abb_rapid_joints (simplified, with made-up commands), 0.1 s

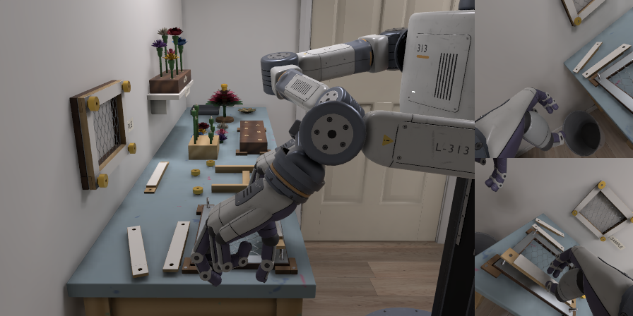R joints 81 3 -96 95 -140 96 -75, 536 79 65, 9 -3 -100, 97 -23 10, 12, tips 15 33 124, 24 60 125, 7 60 125, -10 40 66, -21 39 59. L joints 70 53 -68 85 68 -58 16, 665 307 92, 0 0 -100, -96 26 0, 44, tips 15 -17 125, 24 -76 125, 7 -76 125, -10 -40 66, -22 -39 59. Torso joints 637. Base. Camera 781 732 399, -25 -91 -32, -96 26 0
T_ROB_R: MoveAbsJ [81.2,3.4,-96.0,94.8,-140.2,96.4,-74.8], v10, fine, tool0;
T_ROB_R: g_MoveTo 12.5;
T_ROB_R: Set_thumb [14.9,33.0,124.1];
T_ROB_R: Set_index [23.8,60.4,125.1];
T_ROB_R: Set_middle [6.6,60.5,125.1];
T_ROB_R: Set_ring [-9.8,40.1,65.8];
T_ROB_R: Set_little [-21.3,38.8,59.2];
T_ROB_L: MoveAbsJ [69.6,53.0,-68.0,84.7,67.6,-58.2,16.0], v10, fine, tool0;
T_ROB_L: g_MoveTo 44.1;
T_ROB_L: Set_thumb [14.9,-17.2,124.6];
T_ROB_L: Set_index [23.7,-76.2,125.5];
T_ROB_L: Set_middle [6.7,-76.4,125.3];
T_ROB_L: Set_ring [-9.8,-39.8,65.5];
T_ROB_L: Set_little [-21.6,-38.8,59.4];
Set_torso [636.9];
Set_base [0.0,0.0,0.0];

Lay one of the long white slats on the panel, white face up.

T_ROB_R: MoveAbsJ [80.8,4.8,-95.0,95.5,-139.7,95.1,-74.8], v60, fine, tool0;
T_ROB_R: g_MoveTo 29.4;
T_ROB_R: Set_thumb [14.9,21.0,124.1];
T_ROB_R: Set_index [23.8,72.4,125.1];
T_ROB_R: Set_middle [6.6,72.5,125.1];
T_ROB_R: Set_ring [-9.8,40.6,65.3];
T_ROB_R: Set_little [-21.0,38.8,59.3];
T_ROB_L: MoveAbsJ [69.6,53.0,-68.0,84.7,67.6,-58.3,16.1], v10, fine, tool0;
T_ROB_L: g_MoveTo 43.9;
T_ROB_L: Set_thumb [14.8,-17.5,124.6];
T_ROB_L: Set_index [23.6,-76.0,125.5];
T_ROB_L: Set_middle [6.8,-76.5,125.4];
T_ROB_L: Set_ring [-9.9,-40.0,65.2];
T_ROB_L: Set_little [-21.4,-38.9,59.5];
Set_base [-0.2,0.1,0.0];
